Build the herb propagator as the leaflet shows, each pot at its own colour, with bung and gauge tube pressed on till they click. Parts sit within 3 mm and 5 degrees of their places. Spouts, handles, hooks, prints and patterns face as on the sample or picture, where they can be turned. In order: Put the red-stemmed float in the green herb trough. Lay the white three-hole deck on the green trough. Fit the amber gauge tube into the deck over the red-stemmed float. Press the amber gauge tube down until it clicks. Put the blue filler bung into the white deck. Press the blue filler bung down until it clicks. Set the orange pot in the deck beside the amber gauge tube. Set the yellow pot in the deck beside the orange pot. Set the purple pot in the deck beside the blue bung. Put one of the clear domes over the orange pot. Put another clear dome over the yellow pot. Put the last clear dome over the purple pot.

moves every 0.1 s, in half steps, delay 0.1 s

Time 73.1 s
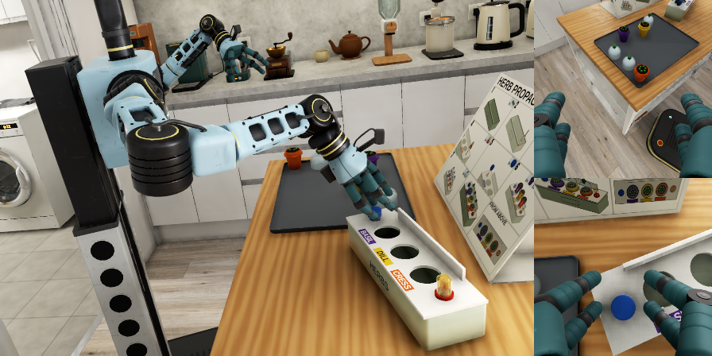C523 R541605448553584490482500402042t519471631i519529631m481530631r481470631e452553406 L475562625550566445428497431112t519566631i519434631m481434631r481566631e385569648

hold
R498494498
hold
hold
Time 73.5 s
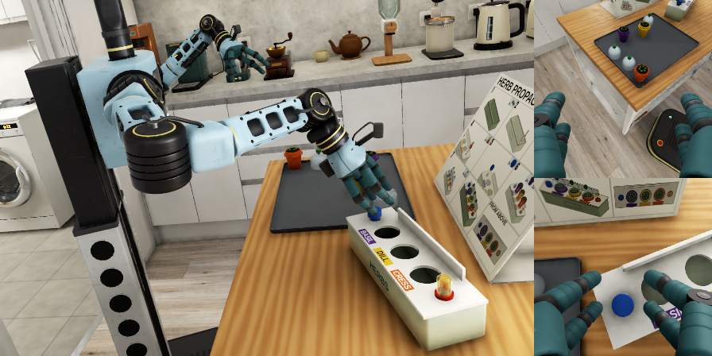C523 R541603448553584490482500402042t519471631i519529631m481530631r481470631e451552406 L475562625550566445428497431112t519566631i519434631m481434631r481566631e385569648

Rm500492500r500508500
Rm500487501r500514501
Rm500487501r500514501
Rm500486500r500515500
Rm500486499r500514498
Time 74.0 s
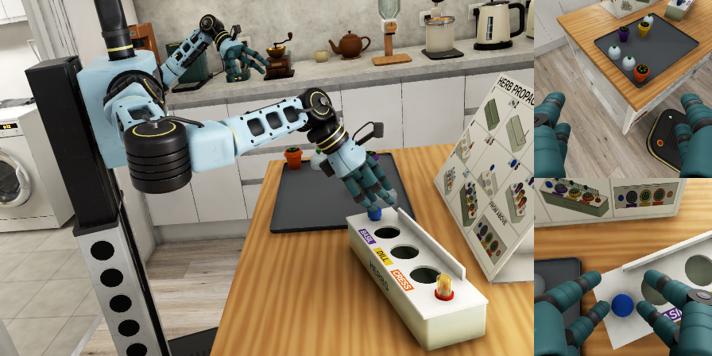C523 R541603448553584490482500402042t519471631i519529631m481521631r481480632e451552406 L475562625550566445428497431112t519566631i519434631m481434631r481566631e385569648

hold
Rm500493499
hold
hold
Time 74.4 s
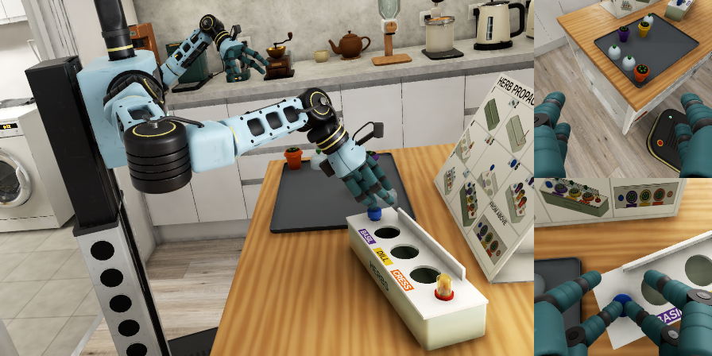C523 R541603448553584490482500402042t519471631i519529631m481508631r481492630e451552406 L475562625550566445428497431112t519566631i519434631m481434631r481566631e385569648

R500504500
R500510500
R502516498
R504518497
R503520495
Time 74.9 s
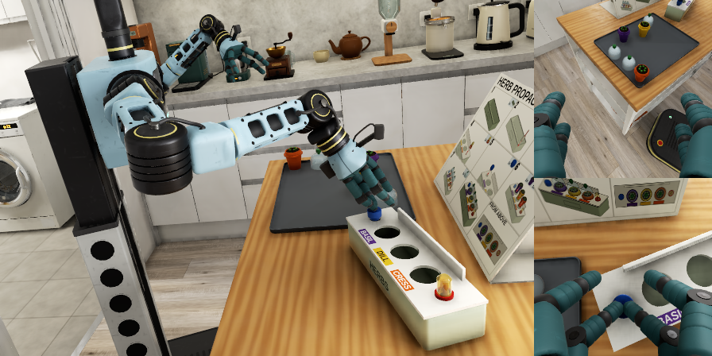C523 R541604448553584490482500402042t519471631i519529631m481507631r481493630e452553406 L475562625550566445428497431112t519566631i519434631m481434631r481566631e385569648

R503524495m500498499r500502500
R503528495m500497499r500503500
R505530493r500505499
R503532493500500502500r500507499
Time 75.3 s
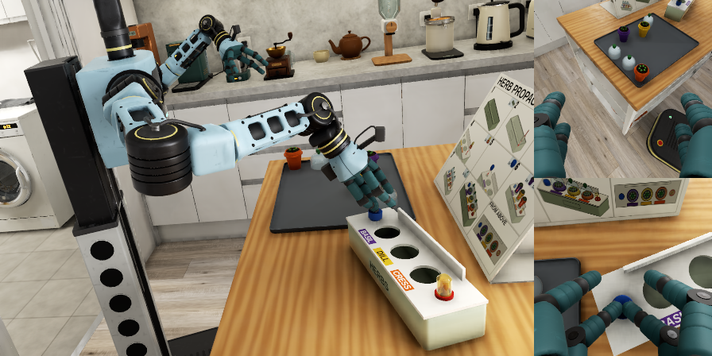C523 R542605448553584490482500402042t519471631i519529631m481506630r481492630e452554407 L475562625551566444428497431112t519566631i519434631m481434631r481566631e385569648

R503532493m500498500r500508498
R505528493m500498501r500509499
R506528491
hold
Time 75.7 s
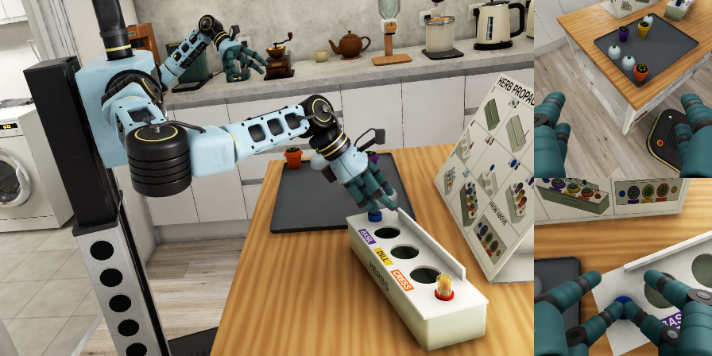C523 R541606448553584490482500402042t519471631i519529631m481507630r481494630e452555407 L474562625551566444428497431112t519566631i519434631m481434631r481566631e385569648

R506528491m500499500r500499500
R504520491r500498499
R501508494m500498499r500498498
R497492496
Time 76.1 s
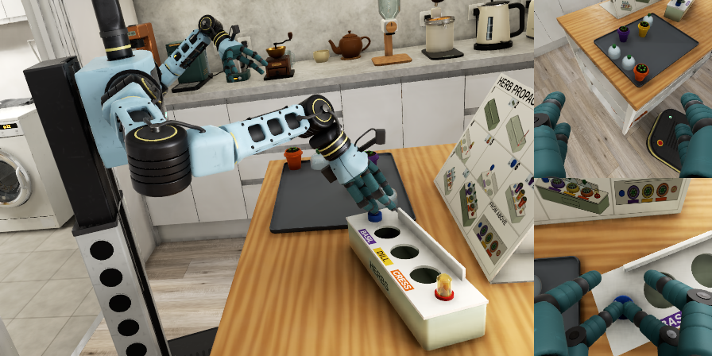C523 R541606448553584490482500402042t519471631i519529631m481506630r481493630e452555407 L474562625551566445428497431112t519566631i519434631m481434631r481566631e385569648

R496478499
R494476501m500502501r500503500
Rr500503501
R492488502
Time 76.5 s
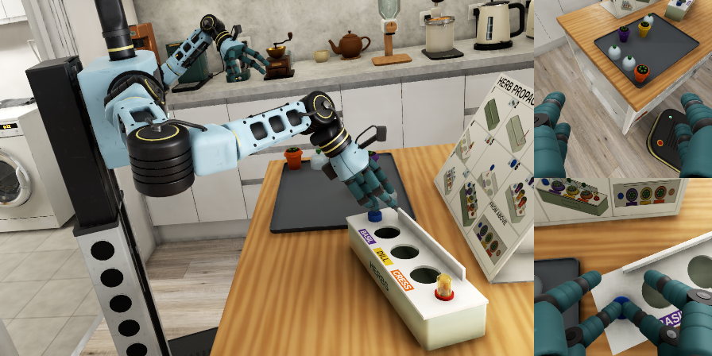C523 R541604448552585490482500402042t519471631i519529631m481506630r481492629e452554407 L476562624550566445428497431112t519566631i519434631m481434631r481566631e385569648

hold
hold
hold
R496492509t500501500m500514501r500485501
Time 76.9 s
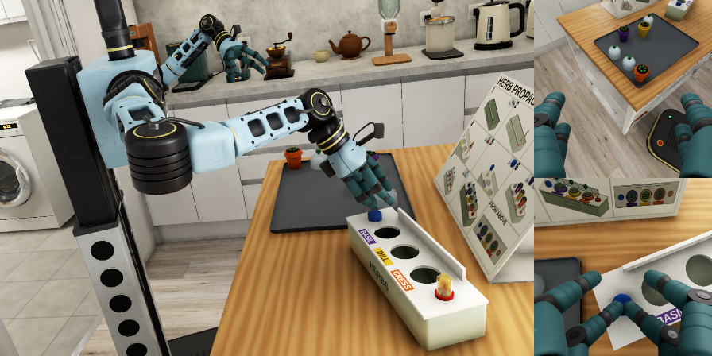C523 R541603448553584490482500402042t519471631i519529631m481507630r481493631e452553406 L475562625550566445428497431112t519566631i519434631m481434631r481566631e385569648

R491484524500496500500t500490501i500510500m500532501r500468501
R481482557500488502500t500490500
R472484585500480502500e524530516
R465488611501472504500e533544524
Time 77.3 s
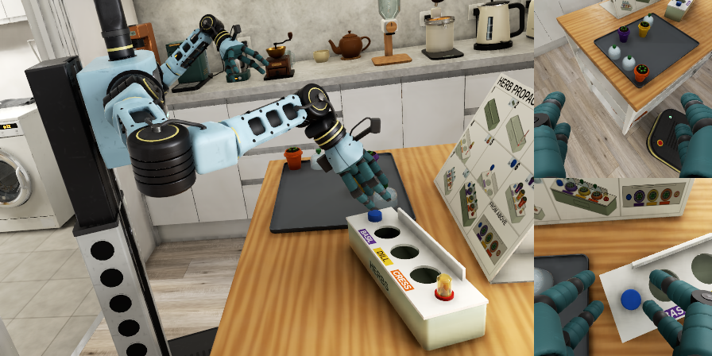C523 R539601453553585492485500401057t519463631i519536631m481533632r481467632e452554407 L475562625551566445428497431112t519566631i519434631m481434631r481566631e385569648

R460492626501468504500t500499500r500496499e544554536
R458496635501466506500e550564545
R456500639501466506500e556566554
R456502639501466506500
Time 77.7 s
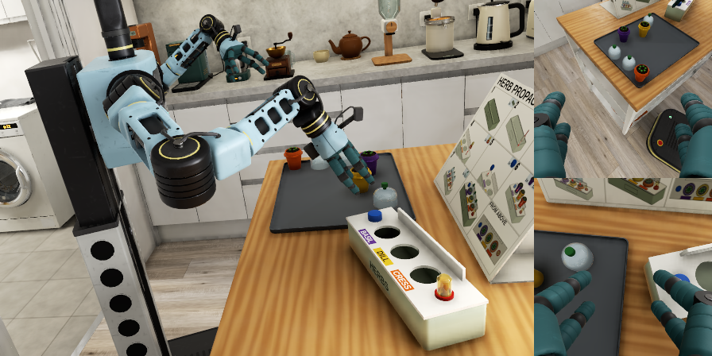C523 R534600472551586500501500400061t519461631i519538631m481539631r481461631e458562411 L475562625550566445428497431112t519566631i519434631m481434631r481566631e385569648

R456502639501464504500
R456502639501464504500
R456502639501464504500
R456504639499464504500
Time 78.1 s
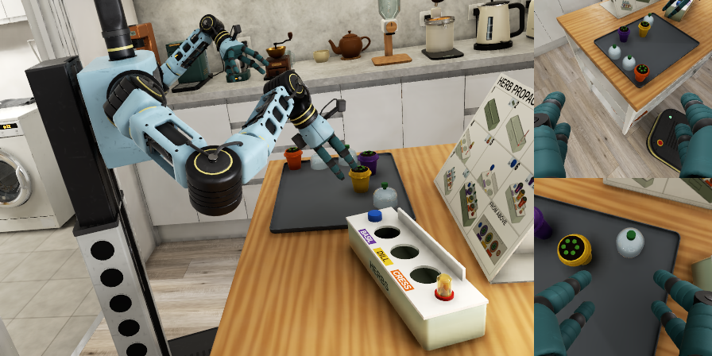C523 R527601495548587509520500402061t519461631i519538631m481539631r481461631e467572421 L475562625550566445428497431112t519566631i519434631m481434631r481566631e385569648

R456504639499464504500
R456504639499464504500e553528600
R456504639499464504500e547520603
R456504637499464506500e543514606
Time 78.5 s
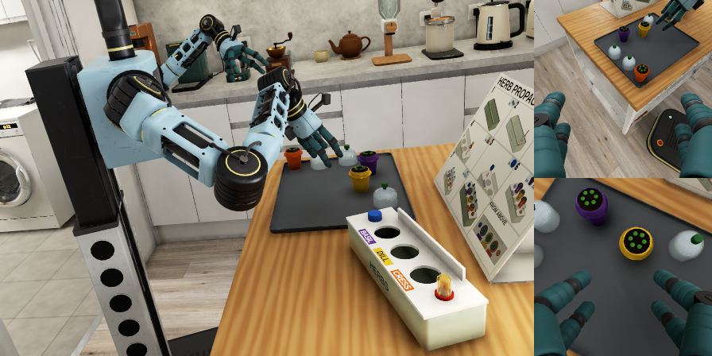C523 R521602517543589517538499407061t519461631i519538631m481539631r481461631e476579436 L475562625550566445428497431112t519566631i519434631m481434631r481566631e385569648

R456502637499464504500e538510609
R456504637499466504500e532506610
R456504637499466504500
R456506637499466504500
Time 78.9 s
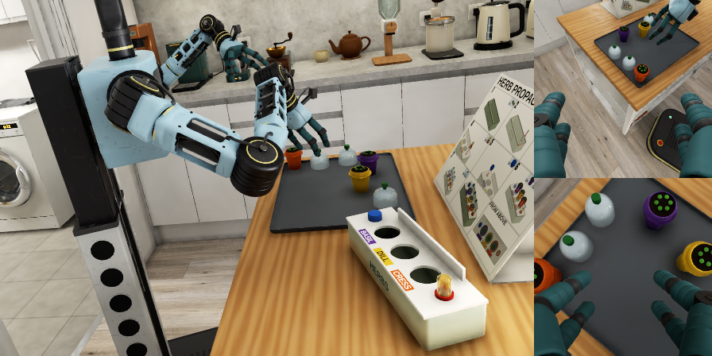C523 R515602539537590523555499416061t519461631i519539631m481539631r481461631e483580453 L475562625550566445428497431112t519566631i519434631m481434631r481566631e385569648

R456508637499466504500
R459510633501468504500
R461512622500470502500
R468516596
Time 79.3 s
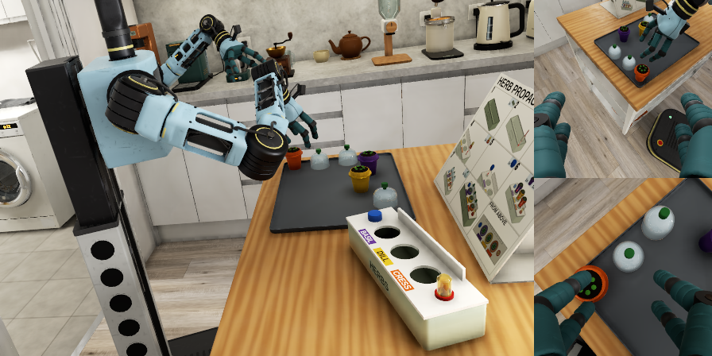C523 R508604561530591528569500427061t519461631i519539631m481539631r481461631e485580471 L475562625550566445428497431112t519566631i519434631m481434631r481566631e385569648

R477516568e494494554
R487512537
R495506515502498500500
hold
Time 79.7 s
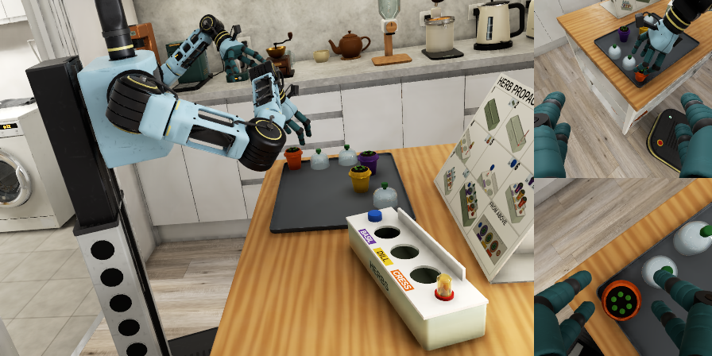C523 R505606572528591530573500432061t519461631i519539631m481539631r481461631e484579482 L475562625550566445428497431112t519566631i519434631m481434631r481566631e385569648

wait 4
R499500496
hold
hold
R497508495
R495518495
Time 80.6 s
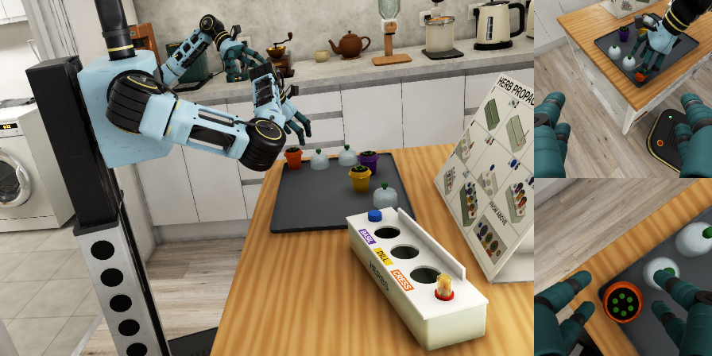C523 R505606572528591530574500432061t519461631i519539631m481539631r481461631e484579482 L475562625550566445428497431112t519566631i519434631m481434631r481566631e385569648

R495528495
R497534496
R497532496
R497528496
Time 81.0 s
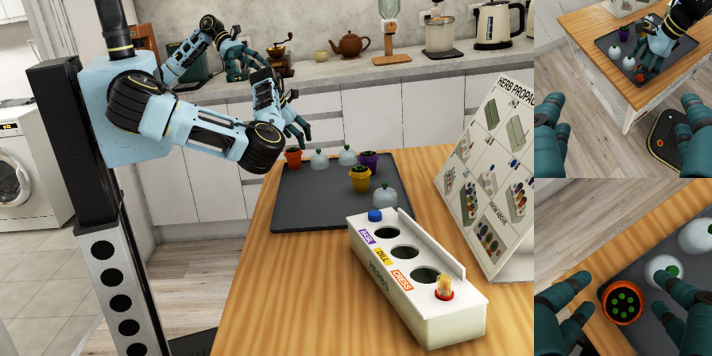C523 R504610572528591530574500432061t519461631i519539631m481539631r481461631e483581481 L475562625550566445428497431112t519566631i519434631m481434631r481566631e385569648

R498518498
hold
hold
hold
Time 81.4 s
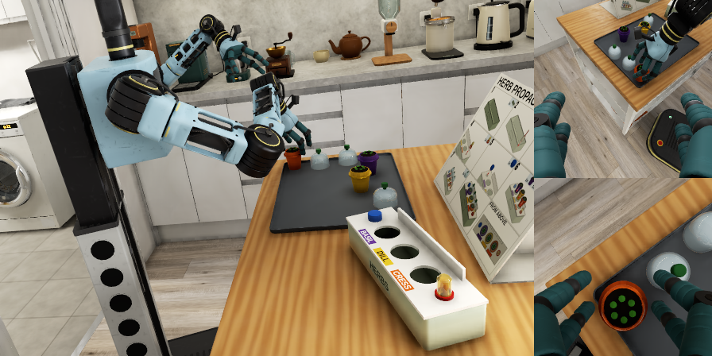C523 R504614572528591530574500432061t519461631i519539631m481539631r481461631e483582481 L475562625550566445428497431112t519566631i519434631m481434631r481566631e385569648

hold
Rt500483500i500515500m500484500r500517500
Rt500478500i500514500m500482500r500517501
Rt500474497i500519498m500478498r500521498
Rt500477495i500516498m500478495r500522496
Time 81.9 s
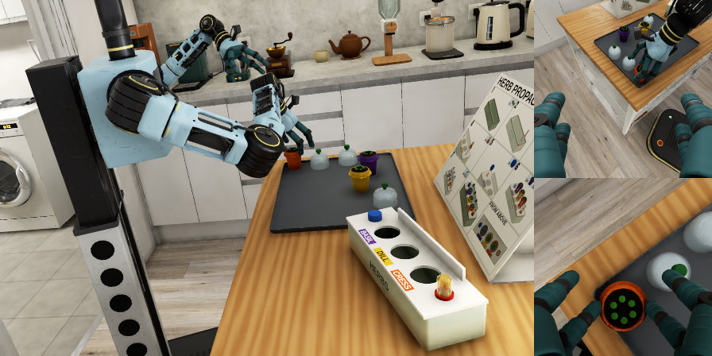C523 R504614572528591530574500432089t519444632i519549632m481530632r481470632e483582481 L475562625551566445428497431112t519566631i519434631m481434631r481566631e385569648

Rt500480493i500514497m500476493r500524493
Ri500511498
Rt500493497i500510498
Ri500508498
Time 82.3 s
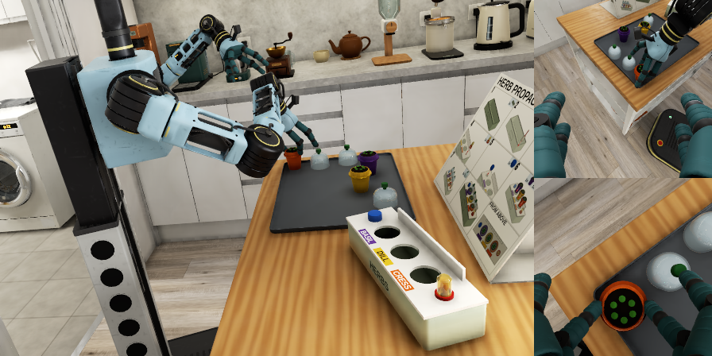C523 R504614572528591530574500432112t519422625i519565629m481529632r481471632e483582481 L475562625550566445428497431112t519566631i519434631m481434631r481566631e385569648

Ri500508498r500523494
hold
hold
R501484494
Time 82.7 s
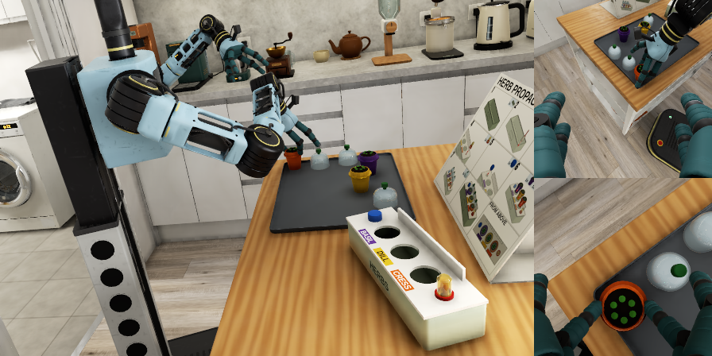C523 R504614572528591530574500432112t519420624i519573627m481529632r481471632e483582481 L475562625551566445428497431112t519566631i519434631m481434631r481566631e385569648

R502466487500502500500
R509440462500508500500
R515424434500516500500e519478464
R525424401500524500500e518480437
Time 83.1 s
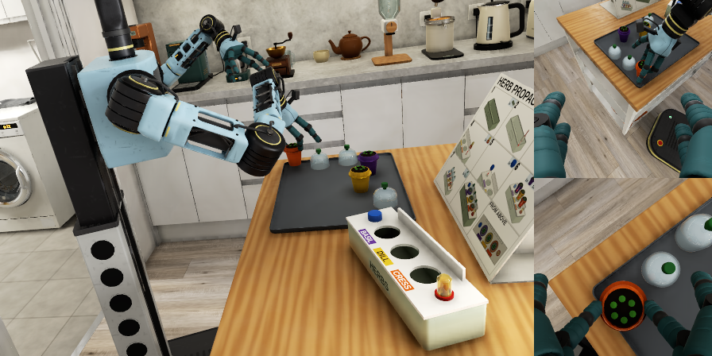C523 R505608569528591529572500431112t519420624i519574627m481529632r481471632e483581480 L475562625550566445428497431112t519566631i519434631m481434631r481566631e385569648

R531434378500528500500e514484418
R535450360500530500500e505492403
R538464352498532500500e497496393
R539474347498532500500e488496388
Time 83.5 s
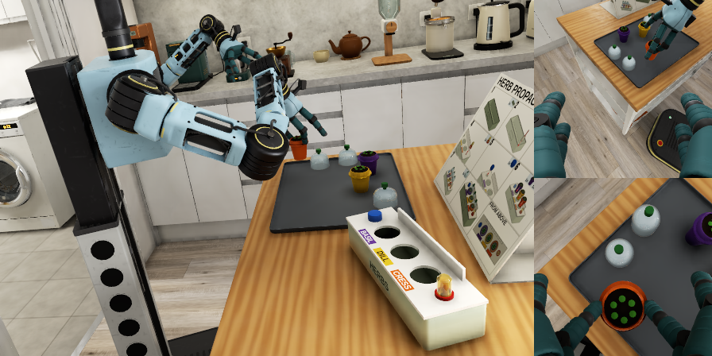C523 R509599554532591527563501423112t519420624i519574627m481529632r481471632e486579469 L475562625551566444428497431112t519566631i519434631m481434631r481566631e385569648

R539482345498532500500e479494386
R539486345498532500500e473490383
R540488343498532500500
R540488343498532500500
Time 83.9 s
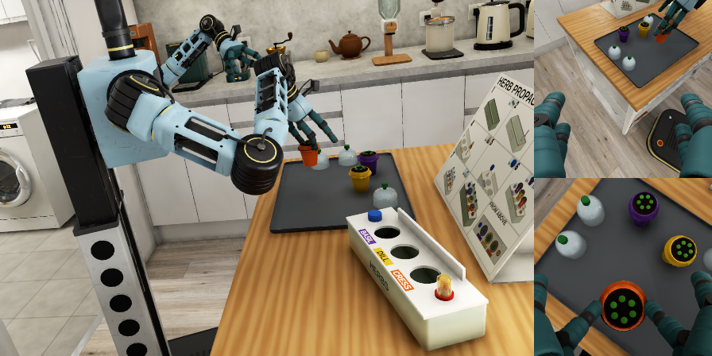C523 R516596527536591520548501412112t519420624i519574627m481529632r481471632e483578451 L475562625551566444428497431112t519566631i519434631m481434631r481566631e385569648

R540488343498532500500
R538488344498532500500
R539488345498534500500
R539486345498534500500e440452404
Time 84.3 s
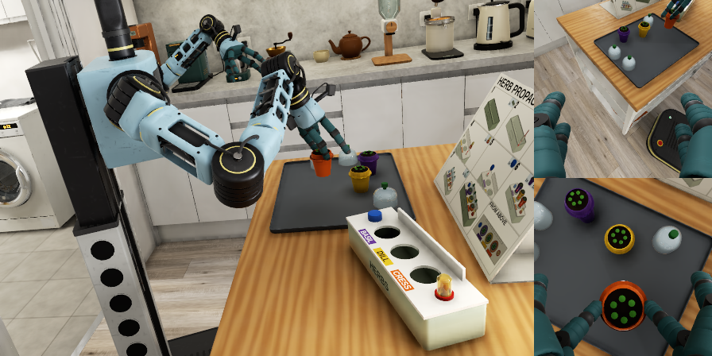C523 R523594503538591514532501405112t519420624i519574627m481529632r481471632e476575433 L475562625551566444428497431112t519566631i519434631m481434631r481566631e385569648

R540486345498532500500
R540486345498532500500
R539488347498532498500
R539486347498532498500
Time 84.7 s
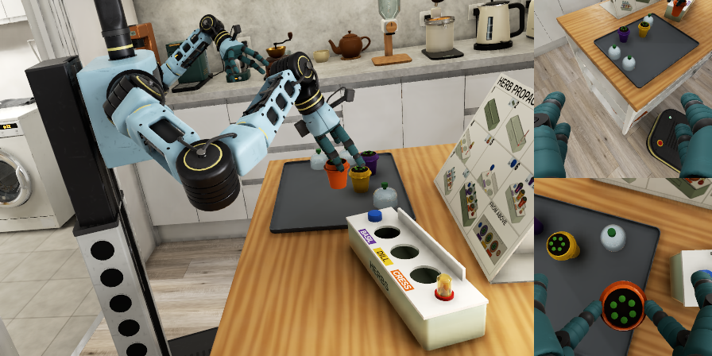C523 R529592479540592507515501401112t519420624i519574627m481529632r481471632e466568419 L475562625551566445428497431112t519566631i519434631m481434631r481566631e385569647

R539486347498532498500
R539486347500532500500
R539486347500532500500
R539486347500532498500
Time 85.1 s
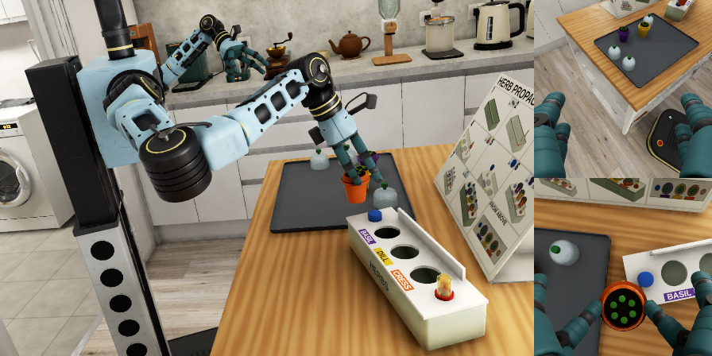C523 R536591456540592500498501400112t519420624i519574627m481529632r481471632e456558409 L475562625550566445428497431112t519566631i519434631m481434631r481566631e385569647

R539486347498532498500
R539486347498532498500
R539490347498532498500
R539496347498532500500
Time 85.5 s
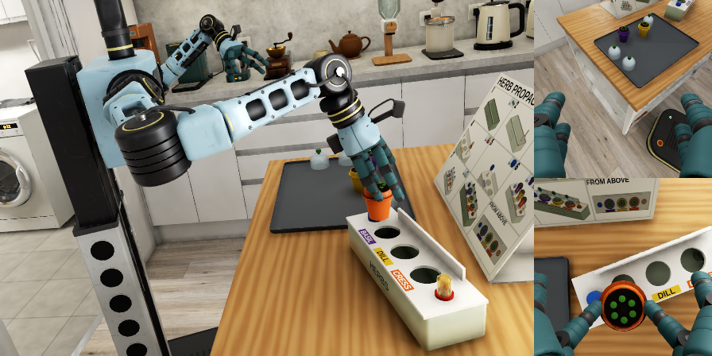C523 R542589432540592493481501402112t519420624i519574627m481529632r481471632e451549406 L475562625551566445428497431112t519566631i519434631m481434631r481566631e385569648

R537504350498532500500
R535516356498530500500
R533530369498526498500
R523542402498520498500
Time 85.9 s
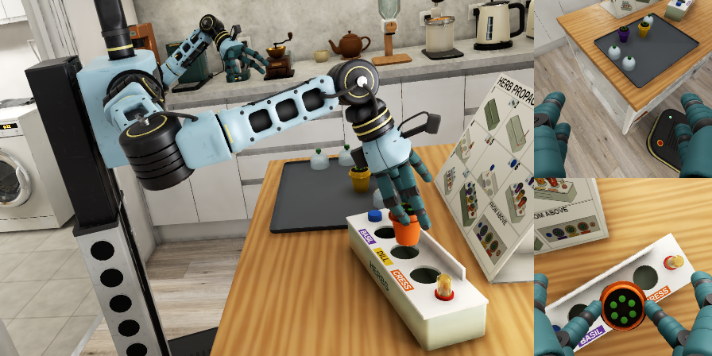C523 R548589408538592487465501406112t519420624i519574627m481529632r481471632e452551406 L475562624551566445428497431112t519566631i519434631m481434631r481566631e385569648

R514544438
R506534470
R500520490498502500500 L496500501
R500508498
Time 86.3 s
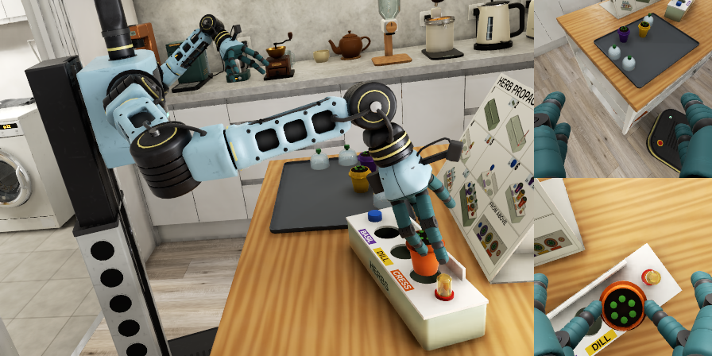C523 R551596398537591484459500409112t519420624i519574627m481529632r481471632e454555408 L475562624550566445428497431112t519566631i519434631m481434631r481566631e385569648

hold
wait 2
R496498501
hold
R496502503
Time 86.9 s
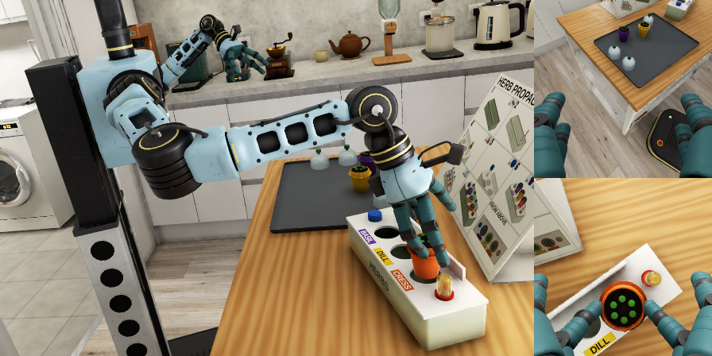C523 R551596398537591483459500409112t519420624i519574627m481529632r481471632e455555408 L475562624550566445428497431112t519566631i519434631m481434631r481566631e385569647

R497512505
R495528507
R497546505500498500500
R496554503
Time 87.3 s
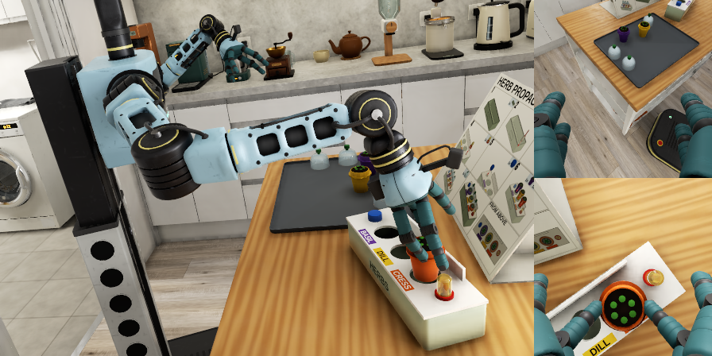C523 R551599398537591483459500409112t519420624i519574627m481529632r481471632e454556408 L475562624550566445428497431112t519566631i519434631m481434631r481566631e385569647

R496550501
R496540501
R498530500
R498522500
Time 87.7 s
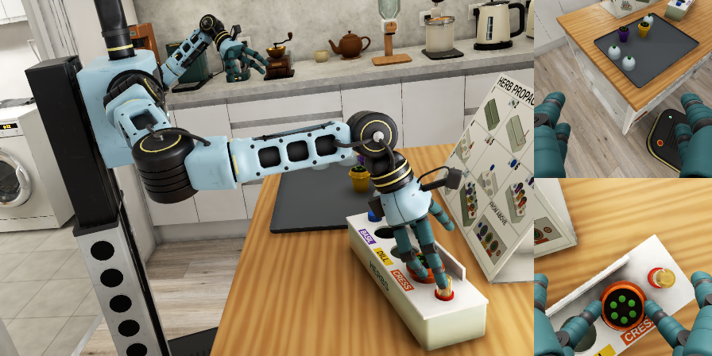C523 R551606398537591484460500408112t519420624i519574627m481529632r481471632e454557408 L475562624550566445428497431112t519566631i519434631m481434631r481566631e385569647

R498512500e502496500
Re498494498
hold
hold
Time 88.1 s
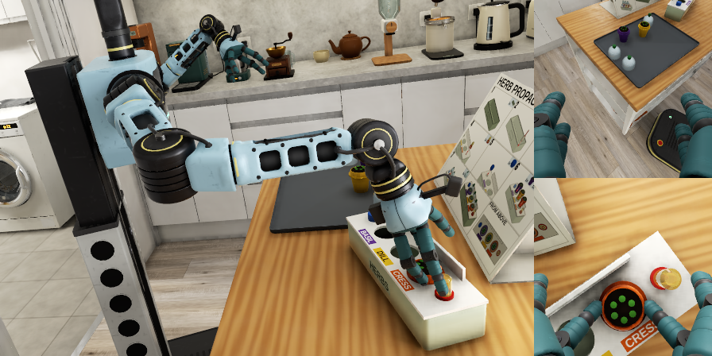C523 R551609398537591484460500408112t519420624i519574627m481529632r481471632e454557408 L475562624550566445428497431112t519566631i519434631m481434631r481566631e385569648

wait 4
R496498503
hold
R496498503
hold
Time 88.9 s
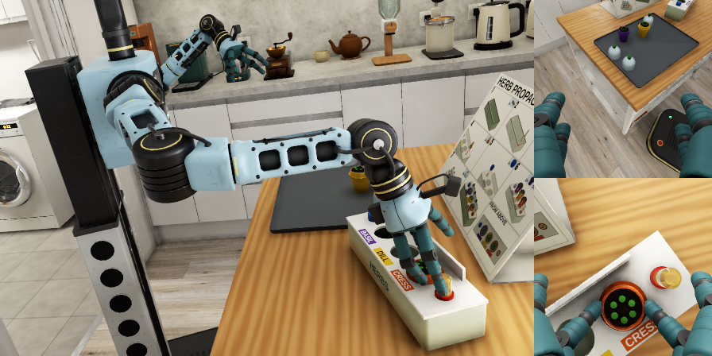C523 R551609399537591484460500408112t519420624i519574627m481529632r481471632e454557408 L475562624550566445428497431112t519566631i519434631m481434631r481566631e385569648

hold
Ri500505498m500514500r500486500
Rm500521498r500479498
Rm500523498r500477498
Ri500502499m500512499r500488499
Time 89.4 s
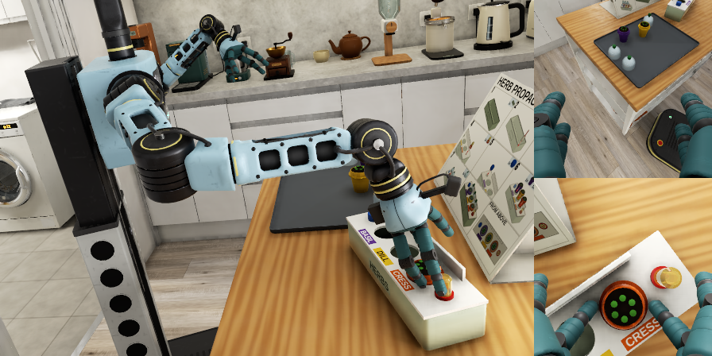C523 R551609399537591484460500408112t519420624i519578625m481541632r481459632e454557408 L475562624550566445428497431112t519566631i519434631m481434631r481566631e385569648

Rm500497500r500503500
Rm500491500r500509500
Rm500491500r500509500
Rm500494500
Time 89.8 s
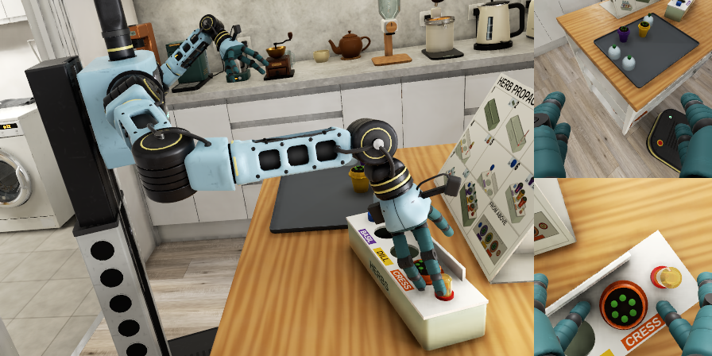C523 R551609399537591484460500408112t519420624i519579625m481543631r481457631e454557408 L475562624550566445428497431112t519566631i519434631m481434631r481566631e385569648

Rr500503500
hold
hold
R497484505
R497468515500496500500
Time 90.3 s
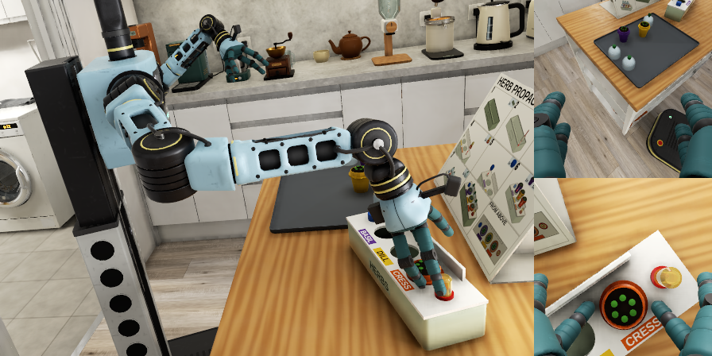C523 R551609399537591484460500408112t519420624i519579625m481539631r481461631e454557408 L475562624550566445428497431112t519566631i519434631m481434631r481566631e385569648

R494452544500488498500
R493444579499480496500
R491450610499472496500
R490462633499468496500
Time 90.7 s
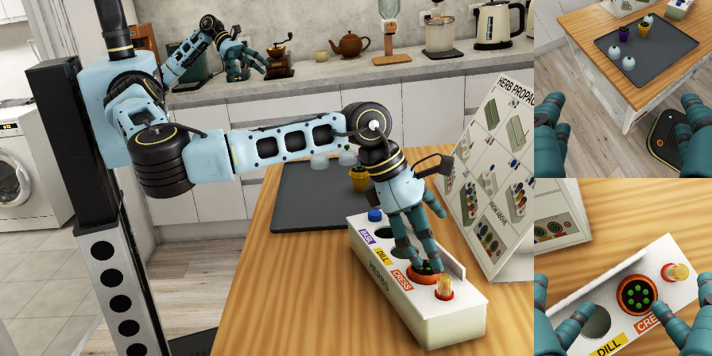C523 R551602406539591486466500406112t519420624i519579625m481539631r481461631e453554407 L475562624550566445428497431112t519566631i519434631m481434631r481566631e385569648

R488476645499466496500
R489486651501466496500
R488494653501466496500
R488498653501466496500
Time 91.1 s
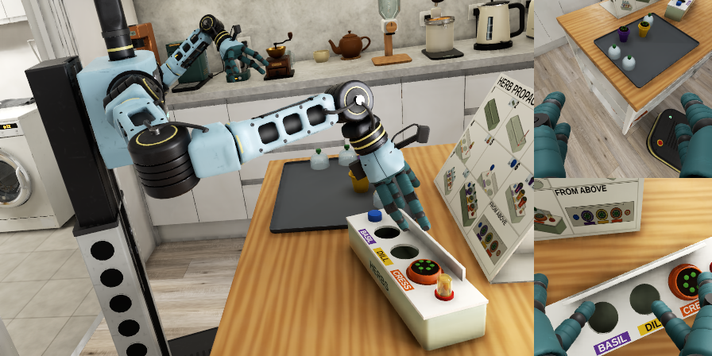C523 R549598428543590492483500402112t519420624i519579625m481539631r481461631e453555407 L475562624550566445428497431112t519566631i519434631m481434631r481566631e385569648

R488500653501464496500
R490500653501464496500
R490500655501464496500
R490500655501464496500
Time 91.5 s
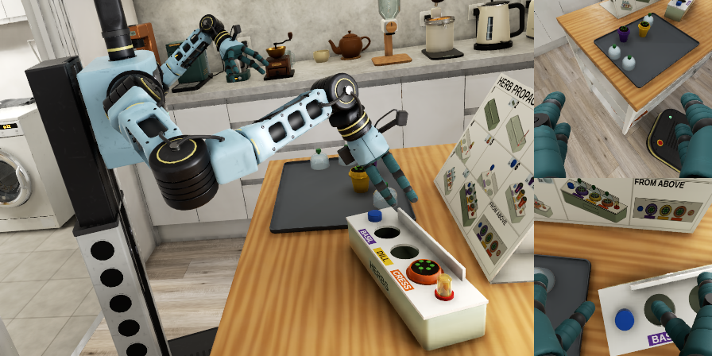C523 R548599452545589500501500400112t519420624i519579625m481539631r481461631e458562411 L475562624550566445428497431112t519566631i519434631m481434631r481566631e385569648

R490500653503464495500
R490502653503464495500e551542561
R490502653503466495500e552538567
R489504651501466496500e553534573
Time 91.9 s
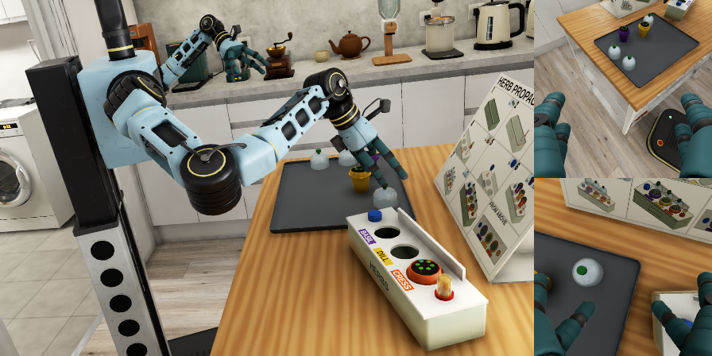C523 R547599477546588510520500402112t519420624i519579625m481539631r481461631e466571420 L475562625550566445428497431112t519566631i519434631m481434631r481566631e385569648

R489506651503466495500e550534578
R489510651503466495500e547530582
R490516645503468495500
R490522635503470495500
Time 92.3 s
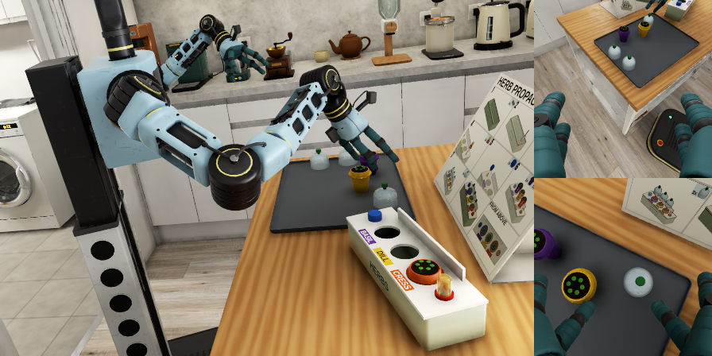C523 R546600500546587519537500407112t519420624i519579625m481539631r481461631e474576432 L475562625550566445428497431112t519566631i519434631m481434631r481566631e385569648

R492528604
R494530571502488498500
R495524538
hold
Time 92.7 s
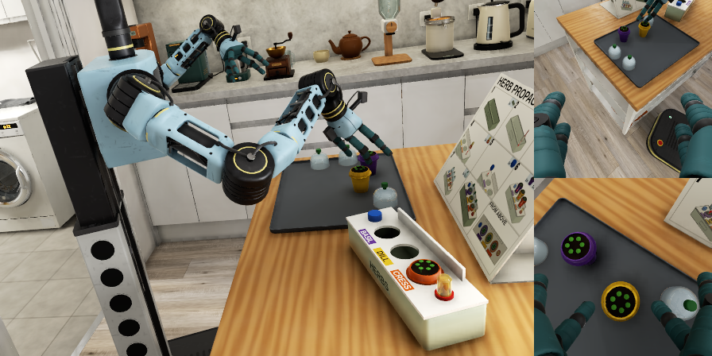C523 R545605517545586524547500412112t519420624i519579625m481539631r481461631e479579443 L475562625551566445428497431112t519566631i519434631m481434631r481566631e385569647

hold
hold
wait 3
R499498496
R499498494
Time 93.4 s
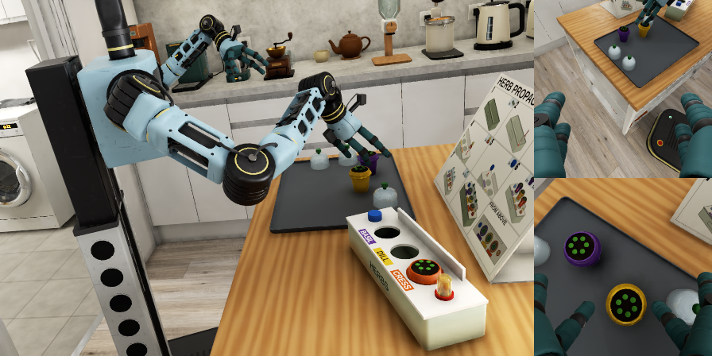C523 R545606518545586524548500412112t519420624i519579625m481539631r481461631e479580444 L475562625550566445428497431112t519566631i519434631m481434631r481566631e385569647

hold
hold
hold
hold
